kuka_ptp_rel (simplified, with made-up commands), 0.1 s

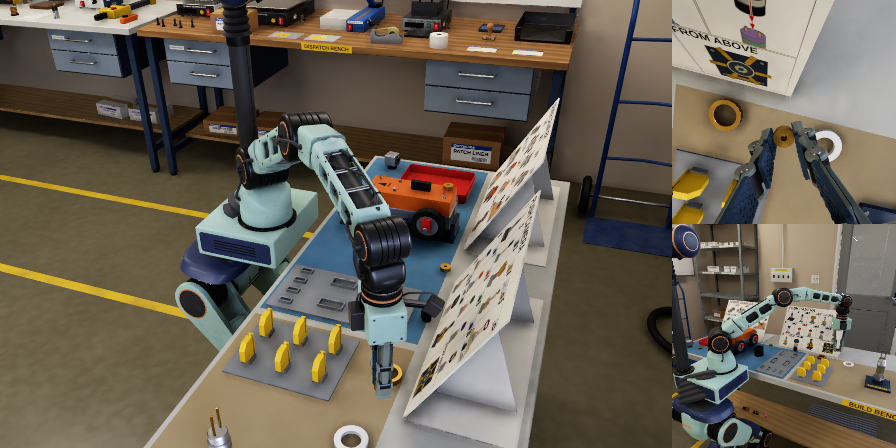R joints 43 53 -7 47 6 80 -78, 487 -471 82, 0 1 -100, 49 -87 -1, 23. Torso joints 245. Base. Camera 718 -1201 848, -33 79 -51, 93 37 -3

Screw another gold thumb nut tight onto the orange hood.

PTP_REL {A1 0.09, A2 -0.08, A3 0.02, A4 0.11, A5 0.04, A6 -0.04, A7 -0.09}
GRIP(0.0)
SET_base({forward -4.8, left -1.0, turn_left 0.00})
